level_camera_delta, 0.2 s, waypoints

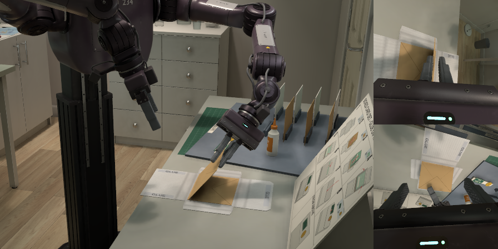R -74 396 1100, 39 92 4, -11 0 99, 110. L 86 507 1086, -58 68 -45, -80 -57 18, 11. Base. Camera 600, 1 36 93, 100 -2 0

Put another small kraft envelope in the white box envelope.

R500500500500500500500 L500500500500500500513
